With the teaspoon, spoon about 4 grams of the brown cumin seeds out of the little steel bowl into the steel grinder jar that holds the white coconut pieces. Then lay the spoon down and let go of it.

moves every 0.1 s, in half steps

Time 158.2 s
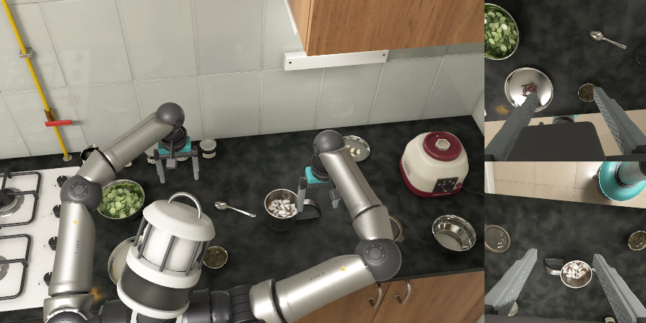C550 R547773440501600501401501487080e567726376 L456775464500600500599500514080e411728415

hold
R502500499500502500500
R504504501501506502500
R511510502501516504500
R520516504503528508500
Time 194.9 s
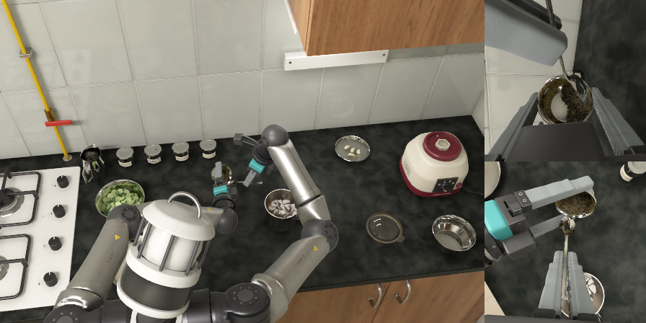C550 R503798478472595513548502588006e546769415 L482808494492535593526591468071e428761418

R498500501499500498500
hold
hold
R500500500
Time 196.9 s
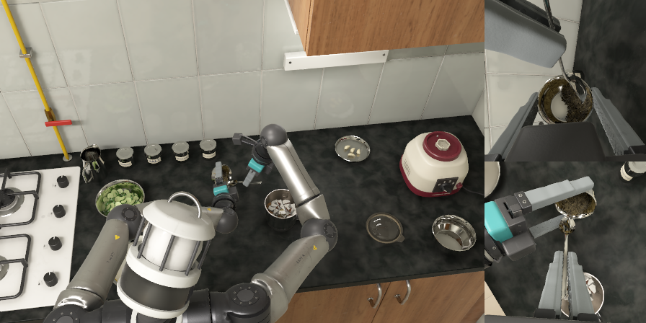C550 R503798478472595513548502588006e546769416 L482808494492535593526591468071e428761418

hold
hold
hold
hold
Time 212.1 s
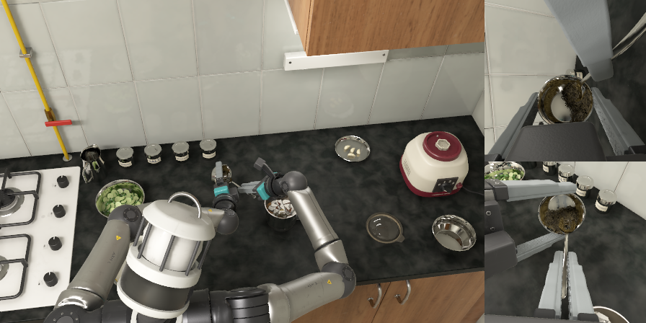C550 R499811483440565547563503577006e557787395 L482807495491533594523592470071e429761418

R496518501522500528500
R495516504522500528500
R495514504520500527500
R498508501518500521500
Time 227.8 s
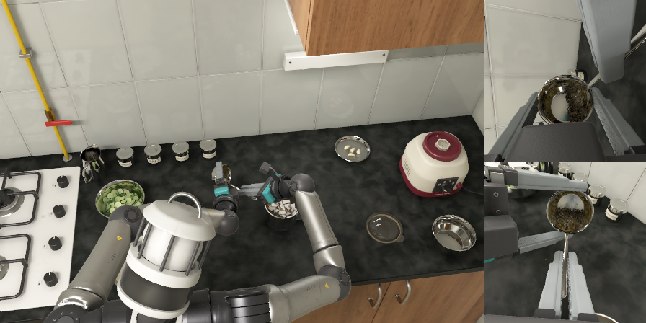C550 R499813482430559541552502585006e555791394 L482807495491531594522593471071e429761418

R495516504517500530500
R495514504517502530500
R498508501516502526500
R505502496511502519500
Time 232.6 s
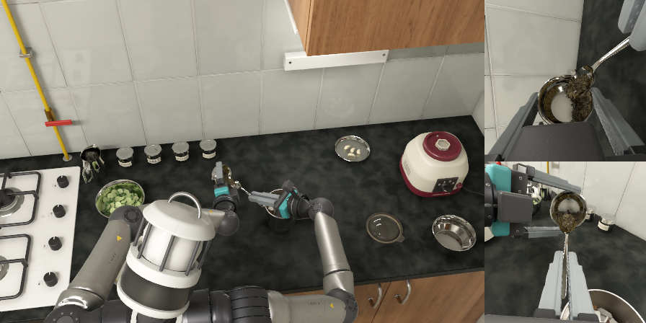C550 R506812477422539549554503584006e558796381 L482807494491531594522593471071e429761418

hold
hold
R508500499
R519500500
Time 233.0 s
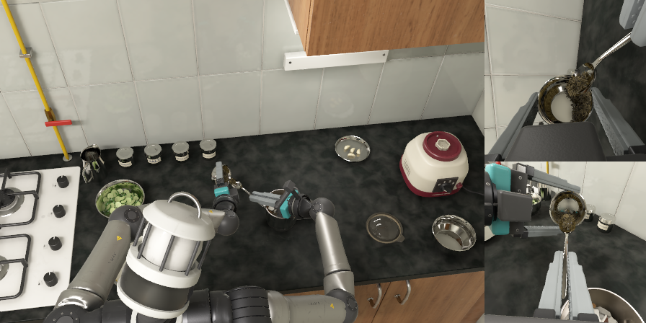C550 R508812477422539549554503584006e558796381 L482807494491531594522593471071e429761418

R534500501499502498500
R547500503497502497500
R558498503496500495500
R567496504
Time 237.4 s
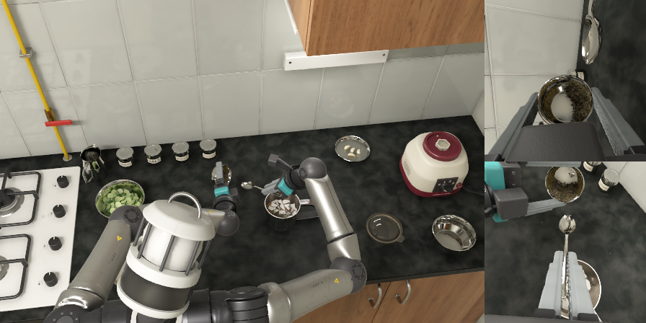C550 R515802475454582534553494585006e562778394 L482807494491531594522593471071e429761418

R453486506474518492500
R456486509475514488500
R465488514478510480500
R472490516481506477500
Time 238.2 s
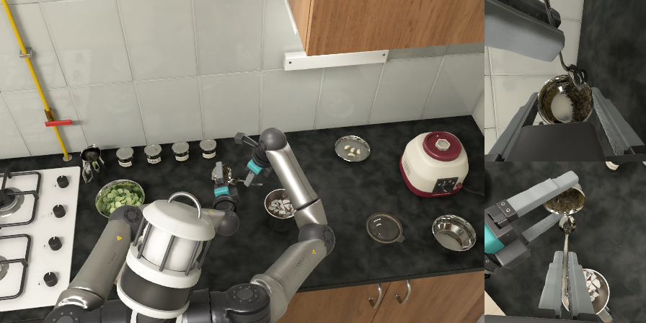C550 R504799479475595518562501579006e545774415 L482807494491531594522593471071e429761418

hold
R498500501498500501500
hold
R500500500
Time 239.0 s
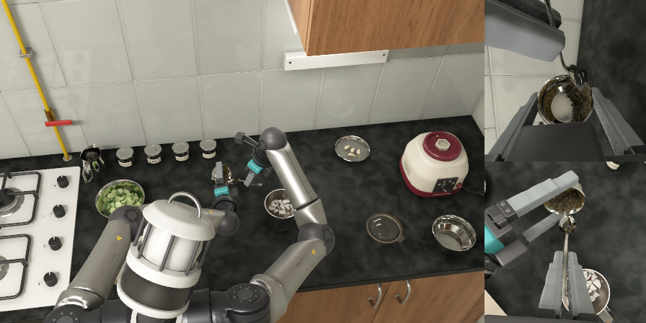C550 R504799479474595517562502579006e544774415 L482807495491531594522593471071e429761418

hold
hold
hold
hold
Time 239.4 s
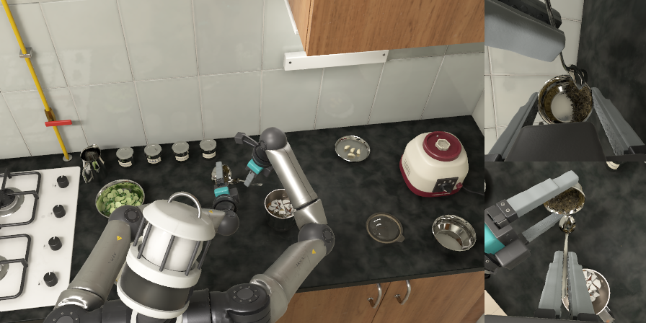C550 R504799479474595517562502579006e544774415 L482807494491531594522593471071e429761418

hold
hold
hold
hold
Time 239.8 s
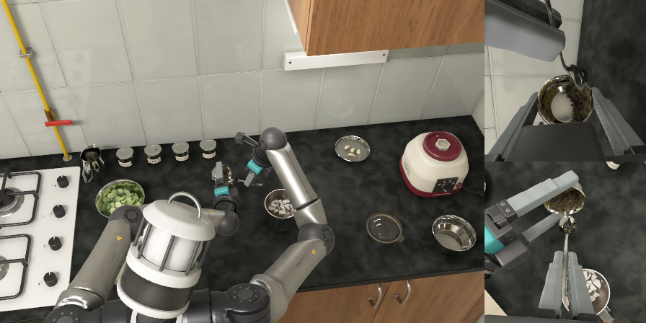C550 R504799479474595517562502579006e544774415 L482807494491531594522593471071e429761418

hold
hold
hold
hold
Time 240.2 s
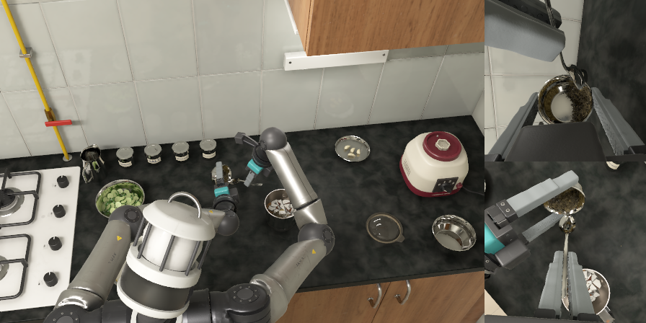C550 R504799479474595517562502579006e544774415 L482807494491531594522593471071e429761418

hold
hold
hold
hold
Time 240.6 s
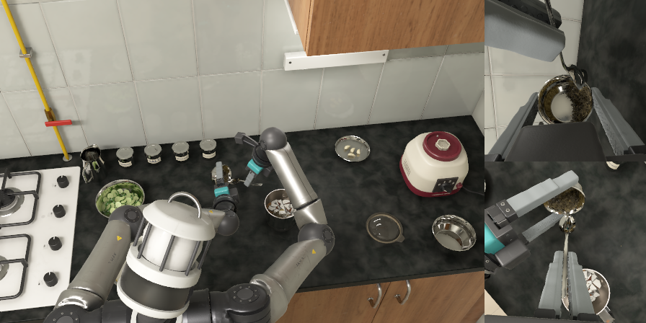C550 R504799479474595517562502579006e544774415 L482807494491531594522593471071e429761418

hold
hold
hold
hold
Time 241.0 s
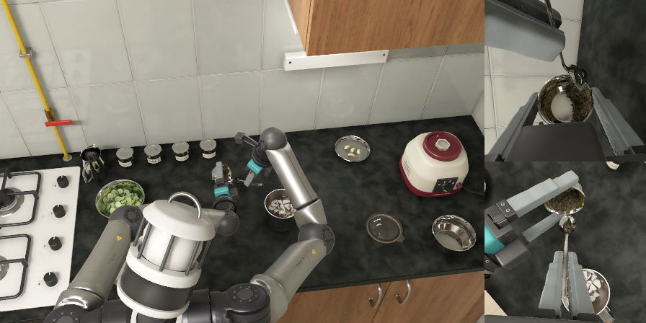C550 R504799479474595517562502579006e544774415 L482807494491531594522593471071e429761418

hold
hold
hold
hold
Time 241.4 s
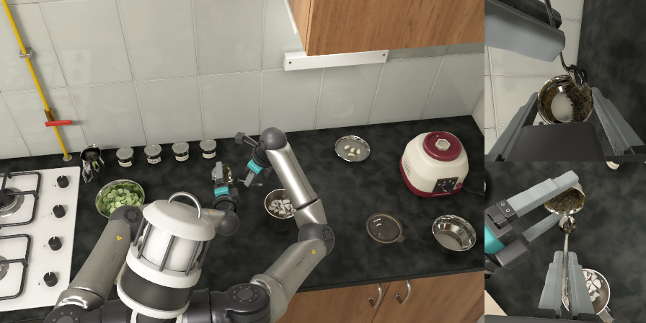C550 R504799479474595517562502579006e544774415 L482807494491531594522593471071e429761418

hold
hold
hold
hold
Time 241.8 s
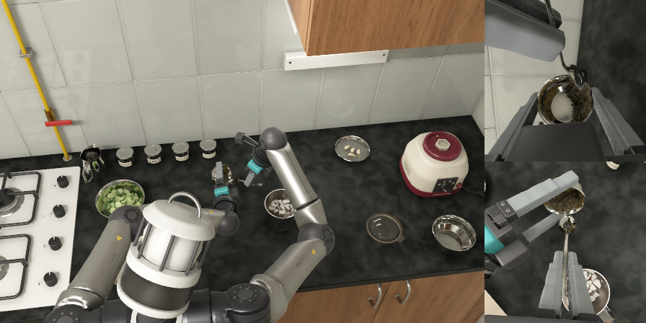C550 R504799479474595517562502579006e544774415 L482807494491531594522593471071e429761418

hold
hold
hold
hold
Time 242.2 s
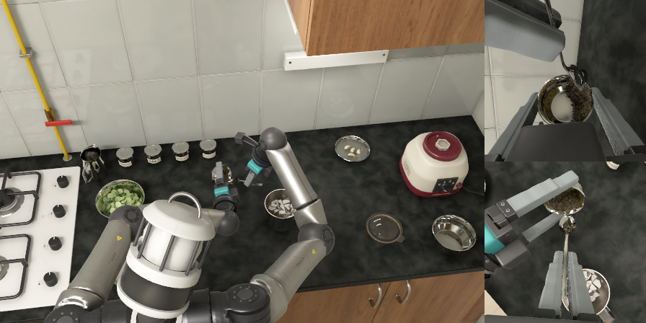C550 R504799479474595517562502579006e544774415 L482807494491531594522593471071e429761418

hold
hold
hold
hold
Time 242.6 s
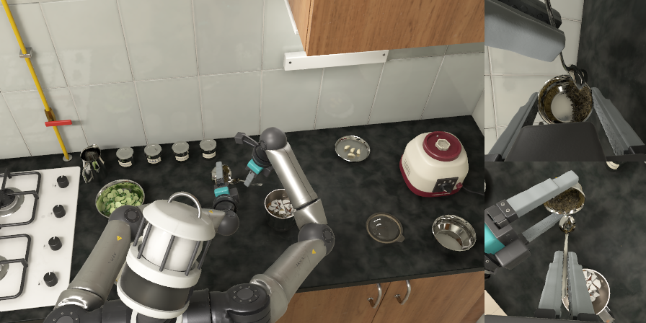C550 R504799479474595517562502579006e544774415 L482807494491531594522593471071e429761418

hold
hold
hold
hold
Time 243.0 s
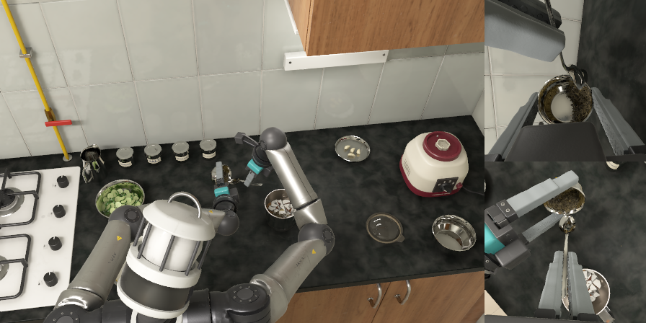C550 R504799479474595517562502579006e544774415 L482807494491531594522593471071e429761418

hold
hold
hold
hold
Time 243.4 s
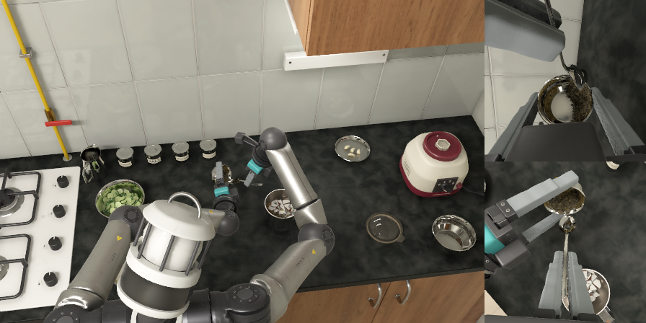C550 R504799479474595517562502579006e544774415 L482807494491531594522593471071e429761418

hold
hold
R496500501499500498500
R495502504496500495500
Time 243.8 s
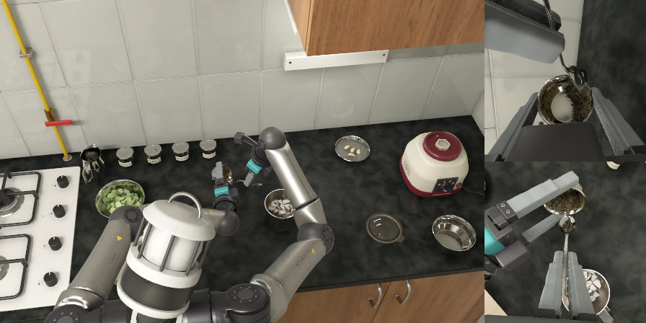C550 R504799479475595517562502579006e544774416 L482807494491531594522593471071e429761418

R490504508495500493500
R487504511495500491500
R486504509494500489500
R486502509495500493500
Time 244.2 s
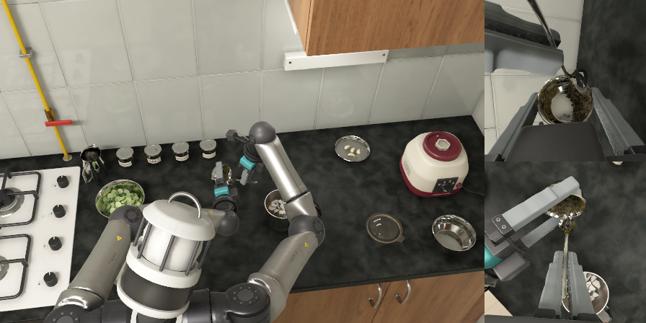C550 R501800481482598512562502579006e539772420 L482807495491531594522593471071e429761418

R486504509497500497500
R487504511
R488506508504500505500
R491510505510500511500
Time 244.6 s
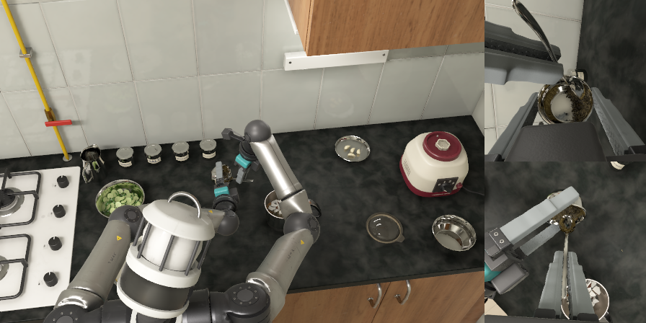C550 R498802483480597513562502579006e536772421 L482807495491531594522593471071e429761418

R498514501515500520500
R501518497518500528500
R503520497521500531500
R505522496521500531500
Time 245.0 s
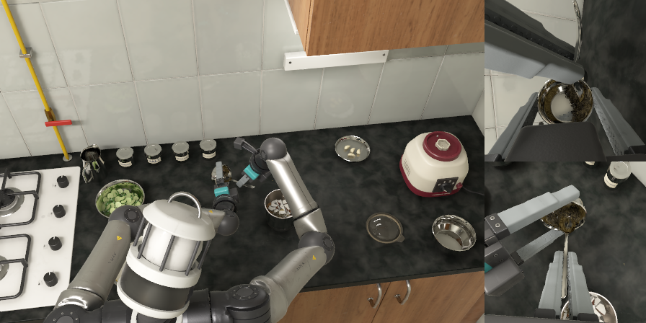C550 R499805483462588527561502579006e545780413 L482807495491531594522593471071e429761418

R505522496521500531500
R503522497521500531500e542528439
R501522497521500531500
R501520497521500531500
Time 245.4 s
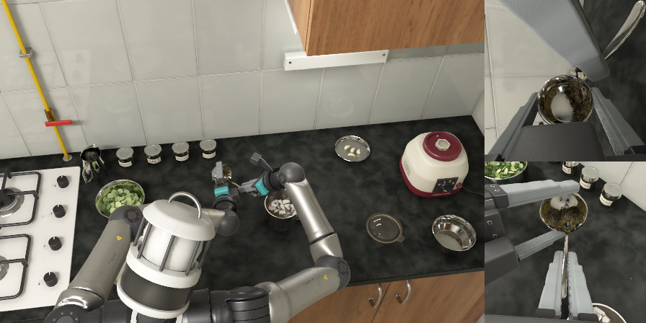C550 R499810482443571541561503579006e554787399 L482807494491531594522593471071e429761418

R500520500523500530500
R498518501522500528500
R494516502521500531500
R495514504521500531500
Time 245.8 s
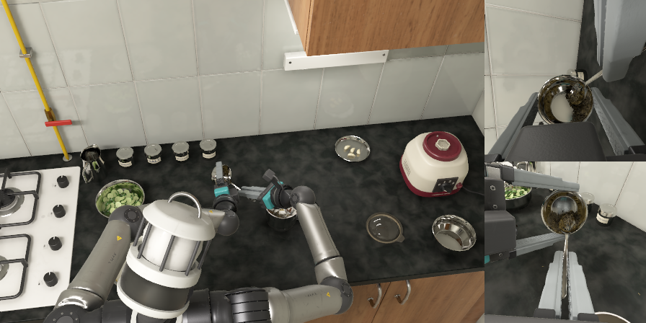C550 R499814483429549551560503580006e556795388 L482807494491531594522593471071e429761418

R497512503520500527500
R502506499515498520500
R512498492508496510500
R524492485501496502500
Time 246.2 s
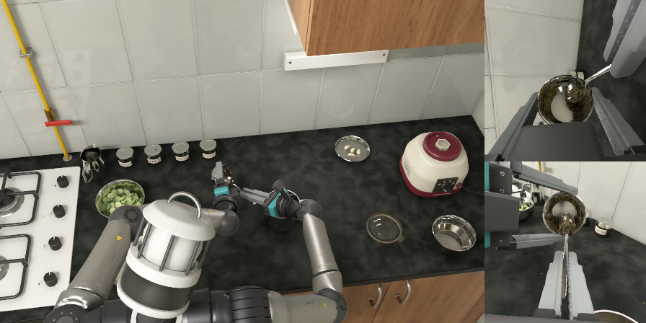C550 R501814482423535554558503581006e553801383 L482807495491531594522593471071e429761418

R531488481497494497500
R531486481496492495500
R526490484
R518494490499498498500
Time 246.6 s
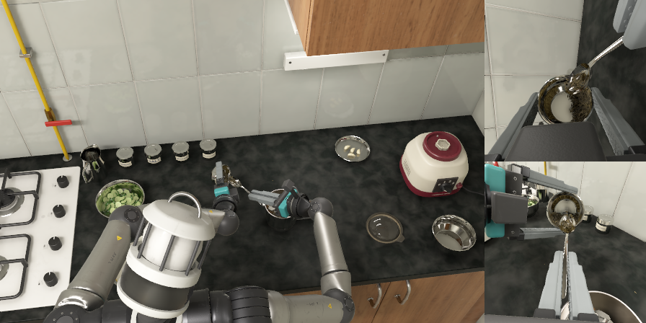C550 R507812478422538550555503583006e556798381 L482807495491531594522593471071e429761418

R507498495499498498500
hold
hold
hold
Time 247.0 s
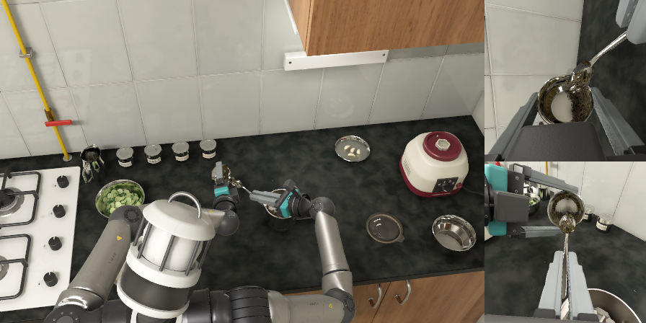C550 R507812478422539549554503584006e557797381 L482807495491531594522593471071e429761418

hold
hold
hold
hold
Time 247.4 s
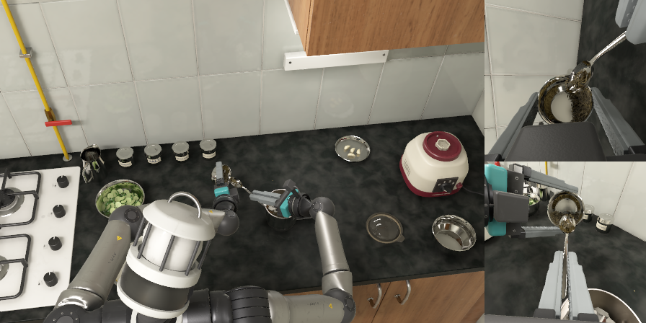C550 R507812478422539549555503584006e557797381 L482807494491531594522593471071e429761418

hold
hold
hold
hold
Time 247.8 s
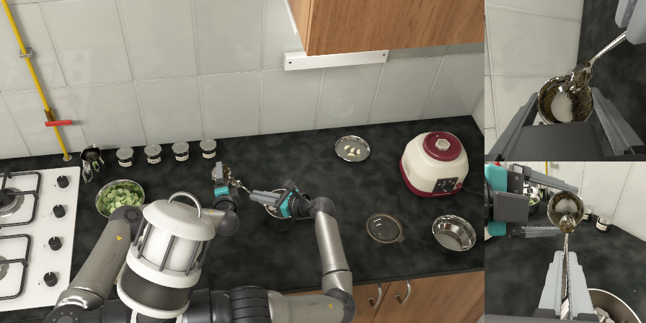C550 R507812478422539549555503584006e557797381 L482807494491531594522593471071e429761418

hold
R506500500
R515500501
R528498501497500499500
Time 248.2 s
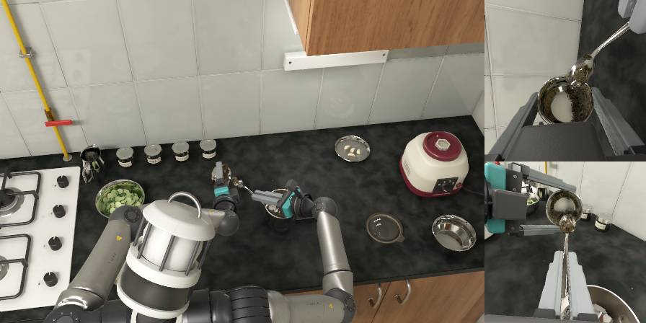C550 R509812478422539549555503584006e557797381 L482807494491531594522593471071e429761418

R536498500497500497500 L499500498
R547498501499500496500 L499500496497500499500
R556500502499500496500 L498500494496500495500
R560498502497500497500 L498500488492502488500
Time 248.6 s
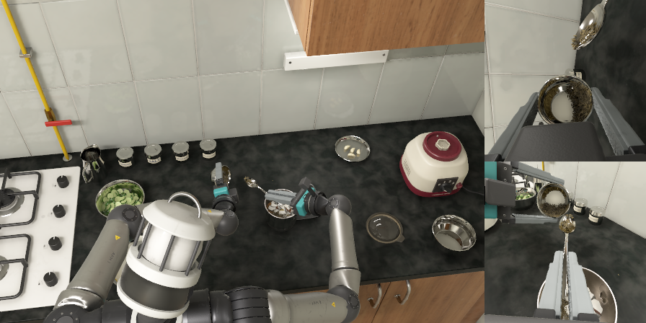C550 R521811478423542549555503584006e559794382 L482808493492534594525592469071e428761418

R559498501496500495500 L496502482486502484500
R559498501498500494500 L495502479482504479500
R560500502498500494500 L494504477481504477500
R558498503497500497500 L493504475481504475500
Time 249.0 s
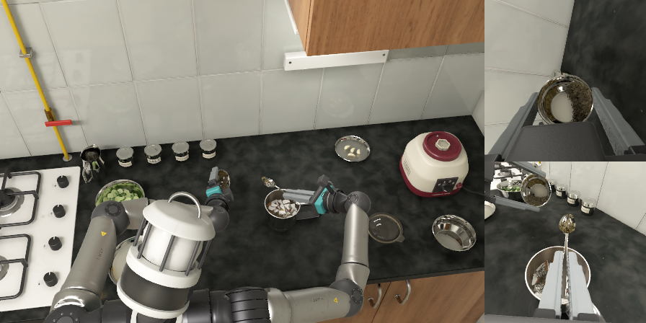C550 R534811478425546548555503584006e561790384 L481808488501547588538582456071e419759420

R556498502497500497500 L495502474481504475500
R549498502499500496500 L495502474481504475500
R540500501499500496500 L496506470479504476500
R528500501 L496510465479504476500
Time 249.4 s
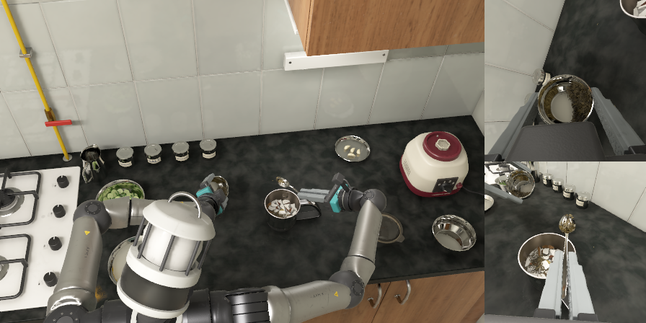C550 R544810478426548547555503584006e561786388 L480809482514558580551565444071e408759420

R517500500502498495500 L498514458481504475500
R509500501524484483500 L499520449481504475500
R503500501550468468500 L500526445481504475500e454516490
R500500500568456459500 L501530442481504475500
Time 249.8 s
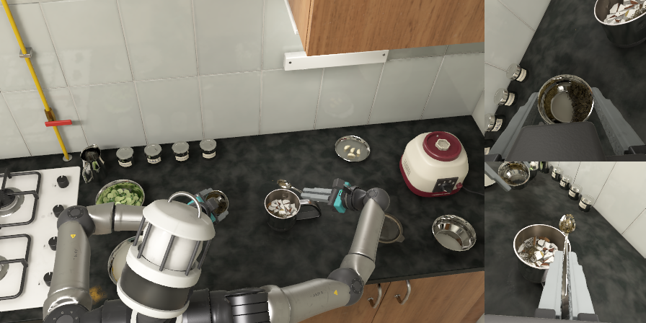C550 R546810478426549547538472588006e561786390 L480814471528565570559546434071e398763418

R500500500575452455500 L502530440479504476500
R500500500577450452500 L502528440479504476500
R500500500578448452500 L500530439481504475500
R498498501579448453500 L500530439481504475500
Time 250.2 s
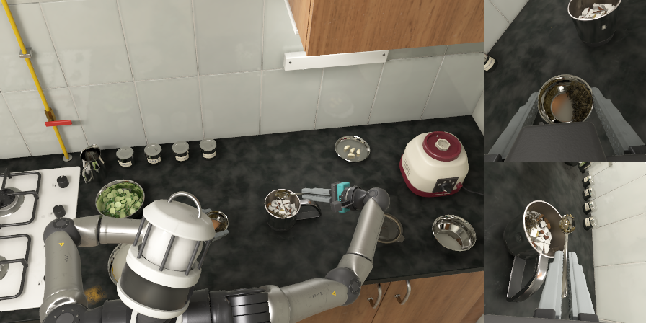C550 R546810478426548546487422561006e559787391 L480821457543568559564523427071e389770414

R500500500578450452500 L501528441481504475500
R500500500580450451500 L502524446482504479500
R500500500573452455500 L501522455485502482500e474524479
R500500500546470473500 L501516468489502487500
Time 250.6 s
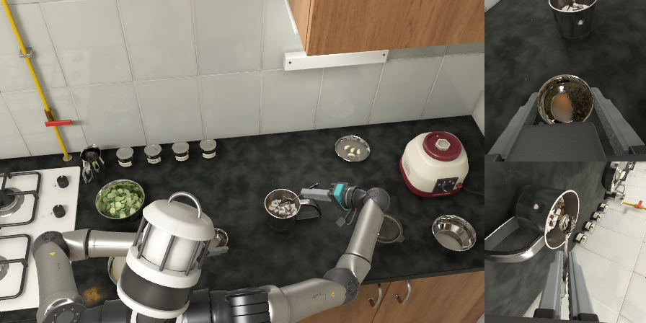C550 R546810478426548547446416502006e558788391 L480826446555567549565503424071e381777409

R500500500511494494500 L502510480493502492500
R500500500468520517500 L501504491
R500500500437540537500
R500500500425550547500
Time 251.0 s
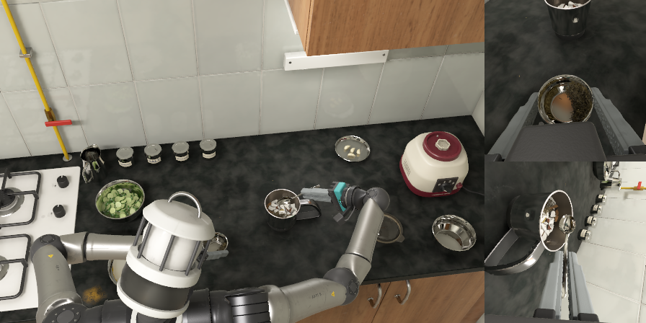C550 R546810478426549547465413535006e558788391 L480827445557567548564500423071e380779408

R500500500422552548500
R500500500422550548500e508488497
R500500500422550548500
R502498499422552548500
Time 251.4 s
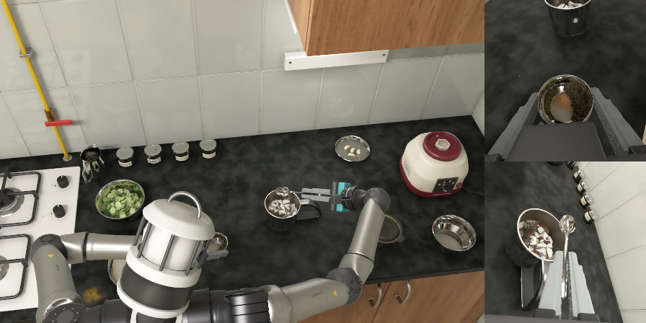C550 R546810478426549547517447583006e560786390 L480827445557567548564500423071e380778408

R500500500427548545500 L499500498
R500500500455528528500
R500500500484510510500
hold
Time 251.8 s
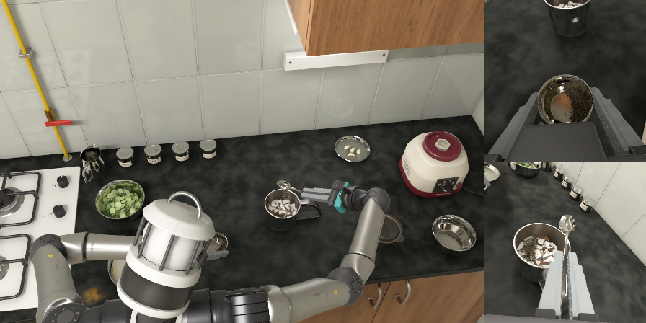C550 R546810478426549547540475588006e560786390 L480827445557567548564500423071e380778408

R500500500500500500500
hold
hold
hold
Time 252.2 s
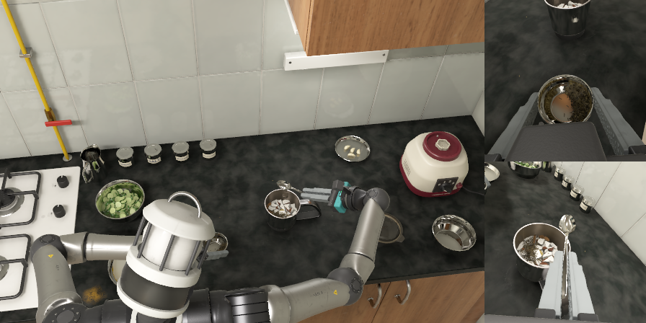C550 R546810478426549547540476588006e560786390 L480827445557567548564500423071e380778408

hold
hold
hold
hold
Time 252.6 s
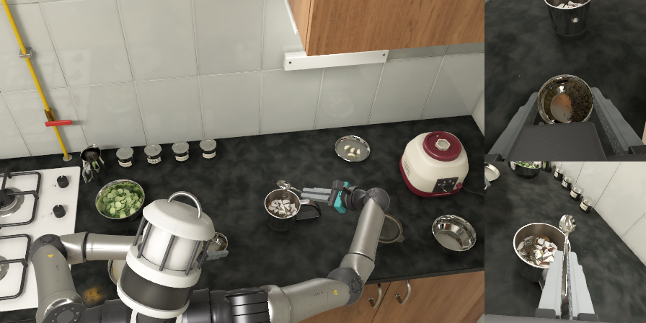C550 R546810478426549547540475588006e560786390 L480827445557567548564500423071e380778408

hold
hold
hold
hold
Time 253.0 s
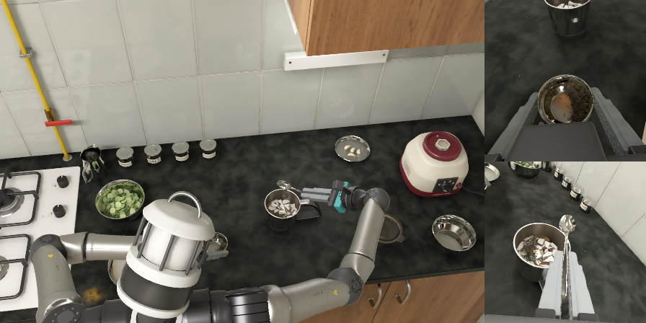C550 R546810478426548547540475588006e560786390 L480827445557567548564500423071e380778408

hold
hold
hold
hold
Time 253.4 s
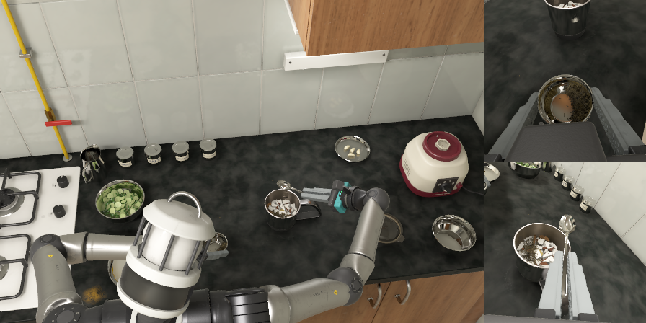C550 R546810478426548547540475588006e560786390 L480827445557567548564500423071e380778408

hold
R495500491498502501500 L499504498
R488500483496502499500 L499510496
R479502469494502500500 L499518492
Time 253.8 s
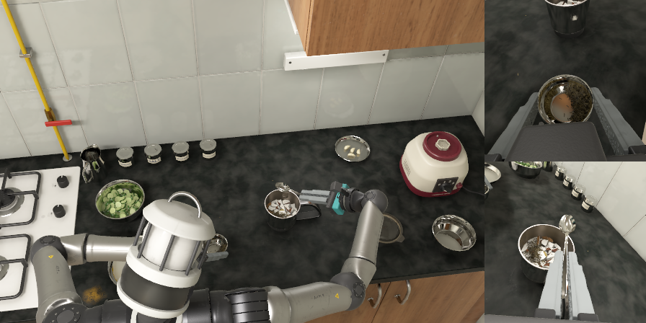C550 R544810476427550546541477588006e561786387 L480828444557567548564500423071e380779407

R468502458490502501500 L499524490
R458504447487502500500 L499530485
R449506439485502501500 L499532485
R445514441485504501500 L499530490
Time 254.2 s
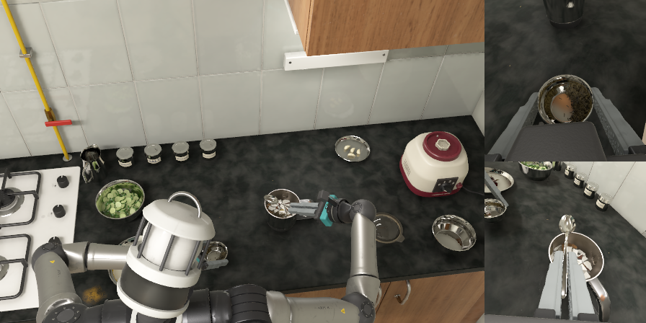C550 R533812464428554543543486589006e566787374 L480835441557567548564500423071e380784405

R446524449485504499500 L499524492
R445536458483502500500 L499520496
R445544464484502501500 L500514500
R448552472485502501500 L500508500
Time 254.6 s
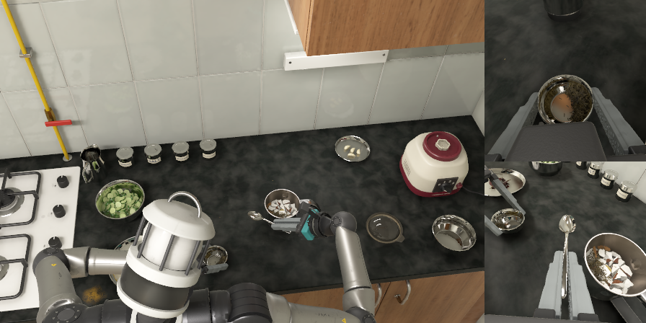C550 R521820455429559538545497589006e566789366 L480839441557567548564500423071e380787404

R452554478489502500500 L500504500
R462554488491502499500
R470554493494502500500 L500500500499500498510
R478548499496502499500
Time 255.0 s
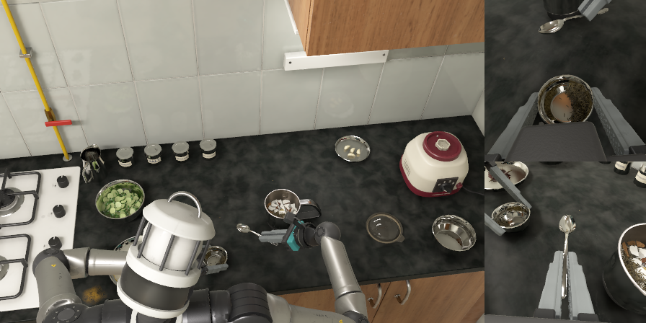C550 R513832453429562535546502589006e564793365 L480839441557567548564500423076e380788403

R485542499
R492532501
R498524501
R500516500 L497496499
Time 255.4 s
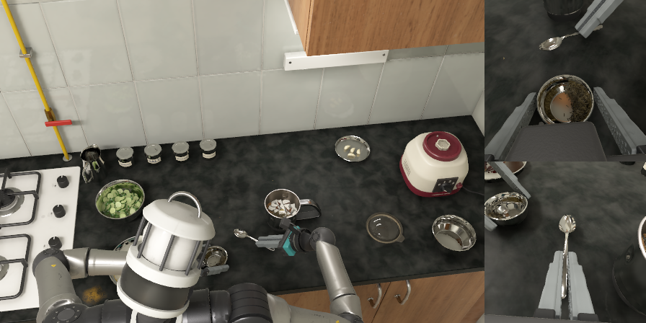C550 R512839453430562535546503589006e561796365 L480839440557567547564500423080e380788403

R500510500 L496492495
R500504500 L491486493
L489482491
L485476488e484480501
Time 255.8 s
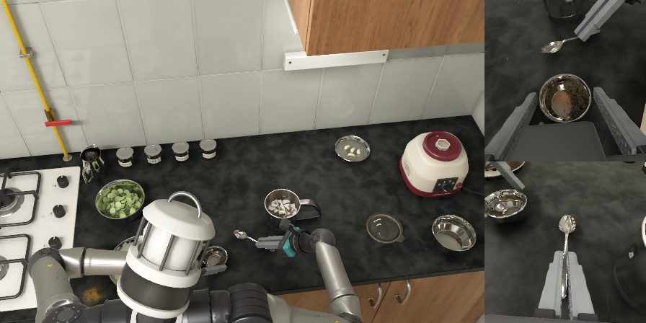C550 R512840453430562535546502589006e561797365 L478836439557567548564500423080e378786403

L482470485
L480462484
L480454486
L482446485
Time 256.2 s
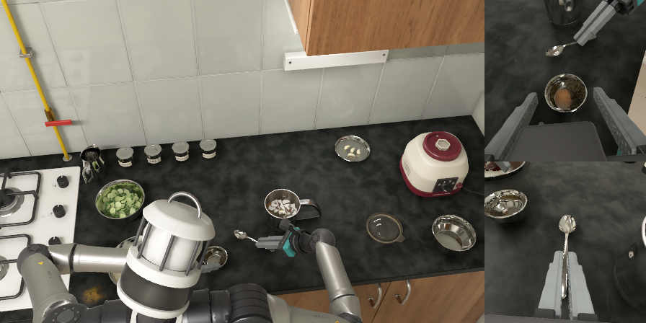C550 R512840453430562535546502589006e561797365 L473826435557567548564500423080e373781402

L482440485
L485442488
L488450489
L491464493
